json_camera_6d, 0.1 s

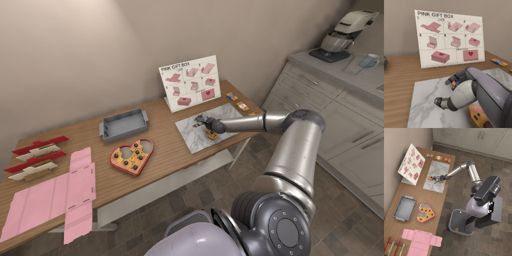R 18 -32 756, -69 32 65, 21 -77 60, 23, tips 13 15 104, 13 64 106, 5 36 62, -8 34 55. Base. Camera 663, 0 -62 -79
{"arm": {"position": [0.018, -0.032, 0.756], "rotation": [-0.692, -0.550, -0.468, 0.205, -0.771, 0.603], "gripper": 0.023, "thumb": [0.013, 0.015, 0.104], "index": [0.013, 0.064, 0.106], "middle": [0.005, 0.036, 0.062], "ring": [-0.008, 0.034, 0.055]}, "base": [0.000, 0.000, 0.000]}

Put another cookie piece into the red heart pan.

{"arm": {"position": [0.088, -0.052, 0.779], "rotation": [-0.660, -0.634, -0.403, 0.355, -0.736, 0.576], "gripper": 0.023, "thumb": [0.012, 0.015, 0.104], "index": [0.012, 0.064, 0.106], "middle": [0.005, 0.037, 0.063], "ring": [-0.008, 0.034, 0.055]}, "base": [0.000, 0.000, 0.000]}
